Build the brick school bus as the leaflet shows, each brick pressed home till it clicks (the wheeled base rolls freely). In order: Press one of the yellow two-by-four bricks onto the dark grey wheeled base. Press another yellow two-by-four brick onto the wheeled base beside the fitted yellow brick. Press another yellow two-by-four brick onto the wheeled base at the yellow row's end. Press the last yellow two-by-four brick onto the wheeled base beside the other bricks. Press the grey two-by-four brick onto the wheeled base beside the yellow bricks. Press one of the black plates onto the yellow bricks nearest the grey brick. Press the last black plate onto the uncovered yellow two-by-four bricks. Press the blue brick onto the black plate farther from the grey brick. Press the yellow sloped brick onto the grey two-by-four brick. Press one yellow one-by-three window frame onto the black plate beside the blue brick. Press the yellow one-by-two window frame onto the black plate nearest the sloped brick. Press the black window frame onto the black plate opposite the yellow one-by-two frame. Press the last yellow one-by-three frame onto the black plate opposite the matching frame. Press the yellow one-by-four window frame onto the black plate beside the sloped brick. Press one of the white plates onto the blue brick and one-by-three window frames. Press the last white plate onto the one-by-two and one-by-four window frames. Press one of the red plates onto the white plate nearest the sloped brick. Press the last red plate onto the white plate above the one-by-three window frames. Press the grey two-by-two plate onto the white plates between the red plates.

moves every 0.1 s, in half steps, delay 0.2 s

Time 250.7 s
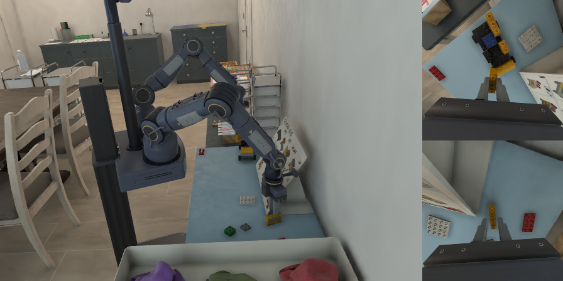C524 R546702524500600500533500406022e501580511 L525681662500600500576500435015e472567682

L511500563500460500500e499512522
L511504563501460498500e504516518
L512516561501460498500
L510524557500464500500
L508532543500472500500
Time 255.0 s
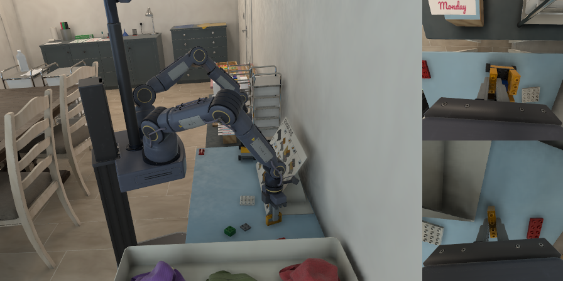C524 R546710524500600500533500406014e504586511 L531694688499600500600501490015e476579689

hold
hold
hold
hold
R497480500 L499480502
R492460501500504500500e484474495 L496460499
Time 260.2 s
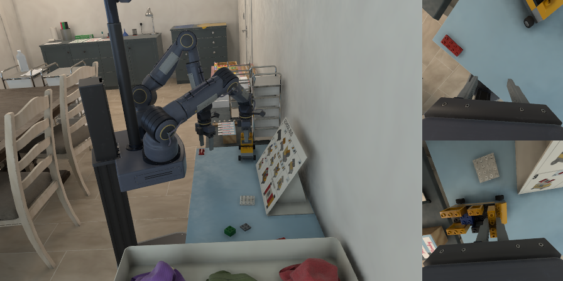C524 R534690663500600500490500400014e507589602 L481690652500600500563500422067e467556666

R500512497
R500508497
R498508496
R501506496
R501504496
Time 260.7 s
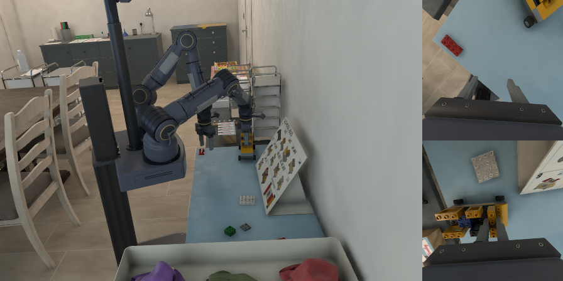C524 R534693663500600500490500400014e507591603 L481690652500600500563500422067e467556666

R497502498
R493502500
R494506498
R498510499
R500514497
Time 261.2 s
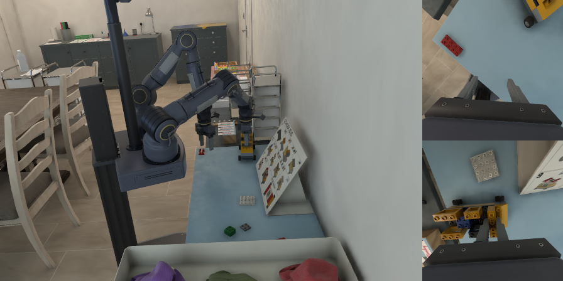C524 R534695663500600500490500400014e508592603 L481690652500600500563500422067e467556666

R500518497
R498520496
R498520496
hold
R498522493
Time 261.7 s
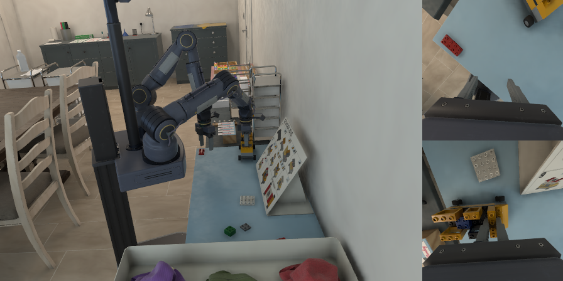C524 R534695663500600501490501400014e508593604 L481690652500600500563500422067e467556666

hold
hold
R498510493
R498502493497500500510
R499500494499500502508
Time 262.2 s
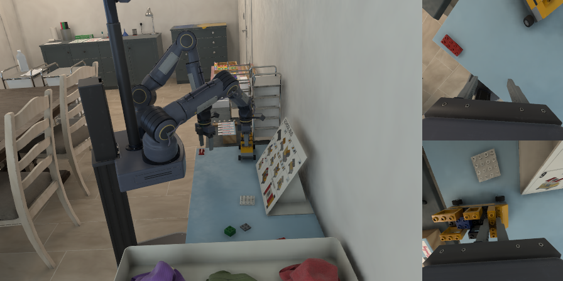C524 R534695664500600501490501400014e508593604 L481690652500600500563500422067e468556666

R498500496
R497498498500500500500e505506496
hold
hold
hold
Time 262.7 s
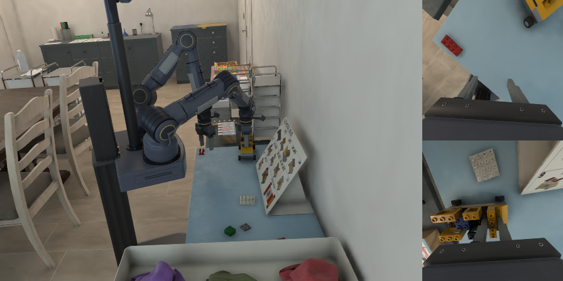C524 R534696663500600500490500400022e508593603 L481690652500600500563500422067e467556666

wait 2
R498480499
R500462497
R499452494500498500500
R497456483500494500540
R497462460500486500540
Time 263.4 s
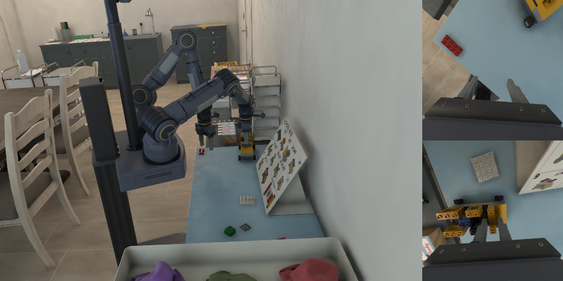C524 R534691663500600500490500400022e508591602 L481690652500600500563500422067e467556666

R498472432500480500540
R497484406500472500540
R497494392500466500533
R496498383500464500500e517466409
R496502383500464500500
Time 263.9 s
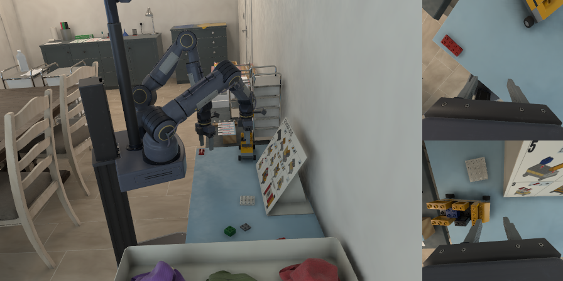C524 R534684651500600500504500400048e509580591 L481690652500600500563500422067e467556666

R498502384500464500500
R498504384499462502500 L501500496
R496506386497464500500 L506502482500504500500
R495506385498464499500 L514504463500510500500
R495506388500464500500e495490415 L529506437500518500500e522518477
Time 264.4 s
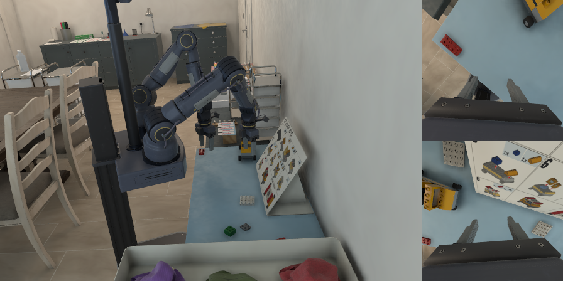C524 R533685618500600500539501408066e512572568 L481690651500600500563500422067e467556666

R498506384500464500500e493494411 L541510413500522500500e531528468
R499508386500464500500e489496413 L549512399500526500500e535534459
R499508386500464500500 L548512397500526500500e535536456
R499510386499462502500 L548512394498528499500e533540455
R499510386497462500500 L548512394498528499500e533544455
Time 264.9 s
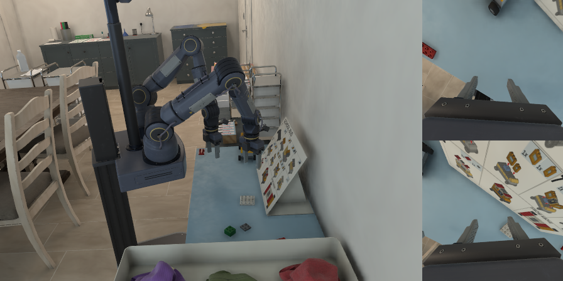C524 R533687589500600501566500425066e509568546 L491693632499600500548501412067e473561659

R501510387498462499500 L549512395498528499500e531548454
R500510388500464500500 L550512398498528499500e529552454
R504510386500462500500 L548512397498528499500e528558451
R504512389500462500500 L547512398501526498500e525558449
R508514387498462499500 L548514397501526498500
